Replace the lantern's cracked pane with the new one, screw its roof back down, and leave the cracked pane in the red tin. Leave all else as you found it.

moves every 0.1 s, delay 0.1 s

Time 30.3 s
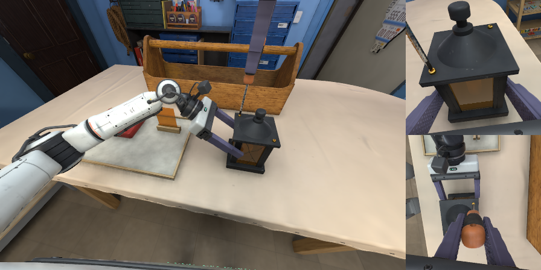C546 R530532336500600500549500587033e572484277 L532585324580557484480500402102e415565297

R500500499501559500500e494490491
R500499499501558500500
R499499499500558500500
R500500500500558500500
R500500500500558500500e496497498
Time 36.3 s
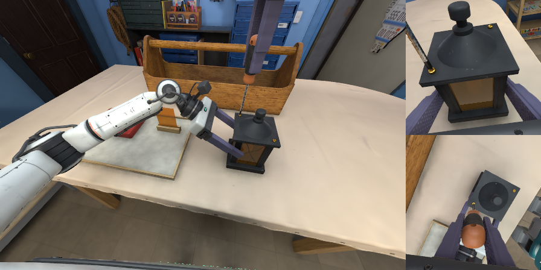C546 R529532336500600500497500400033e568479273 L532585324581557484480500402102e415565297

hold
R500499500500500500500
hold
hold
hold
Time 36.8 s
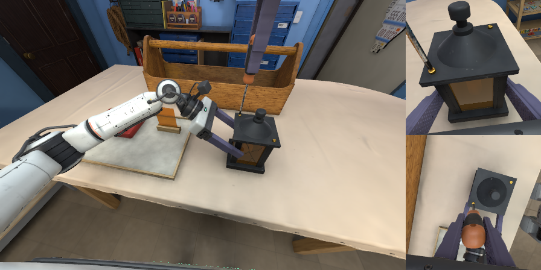C546 R529532336500600500492500400033e568479273 L532585324581557483480500402102e415565297

hold
R500500499
hold
R500499499
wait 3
R500504499
R500507499500497500500
R500505499500476500500
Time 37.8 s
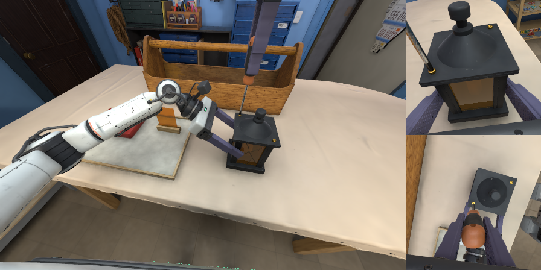C546 R529533335500600500492500400033e568479272 L532585324581557483480500402102e415565297

R500504499499454500500
R500504499499444500500
R500504499499441500500
R501504499499441500500
R501504499499441501500
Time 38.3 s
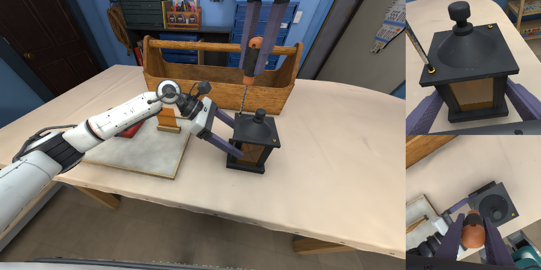C546 R529533335501600500573500431033e572482276 L532585324581557483480500402102e415565297

R501504499499441501500
R500504500500441500500
R500504500500441500500e505508506
R500504500499441500500e504508505
R500504500499441501500e505509506
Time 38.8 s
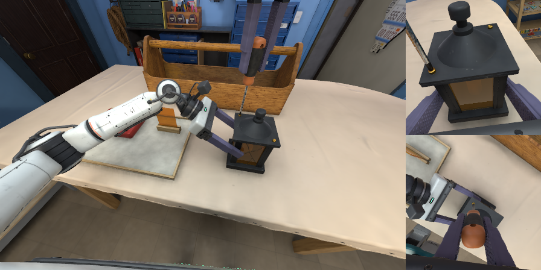C546 R530533335501600500590499543033e575488280 L532585324581557483480500402102e415565297

R500504500499441501500
R500504500499441501500
R500504500499442501500
R499504500499442501500e502507505
R499504500499441500500e501502501
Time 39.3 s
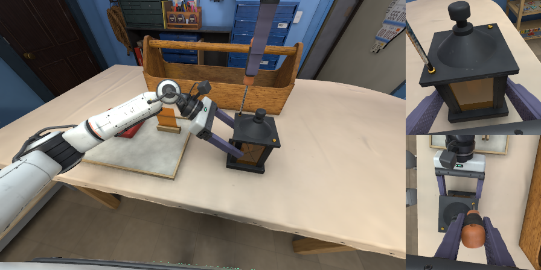C546 R530533335500600500515500599033e576491282 L532585324581557483480500402102e415565297

R499504500499441500500e500503502
R499504500499441501500e501502501
R499504500499441501500e501502501
R498504499499441500500e501505502
R498504499499441500500e500502501
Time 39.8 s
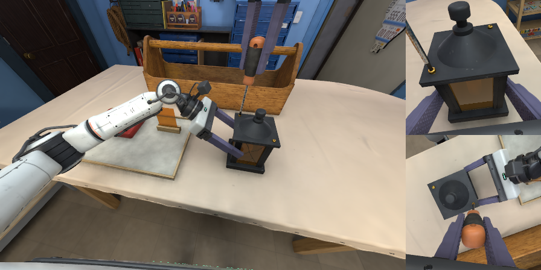C546 R530533336500600501419500558033e576491283 L532585324581557484480500402102e415565297

R499503499499445500500e500501501
R499499499499465501500
R499495499499491501500
R499495499499522500500
R500497499500545500500
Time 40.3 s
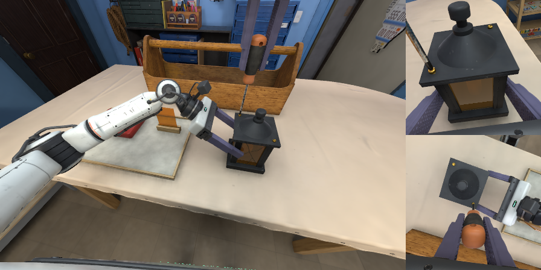C546 R529532336500600500400500505033e576492283 L532585323581557484480500402102e415565297

R501499499500556500500e499492494
R501499499500558500500
R500499500500558500500
R500499500500558500500e498491493
R500500499501558500500
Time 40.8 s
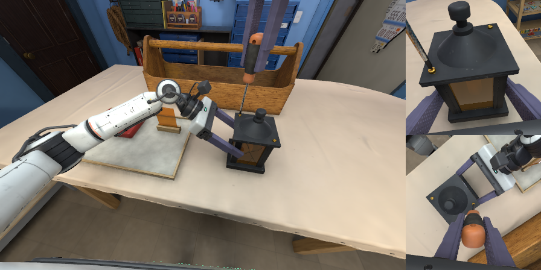C546 R530532336500600499465501594033e574487280 L532585324581557484480500402102e415565297

R500500498501558500500
R500500499500558500500
R500499499500558500500e494492493
R500499499500558500500
R500499499500558500500
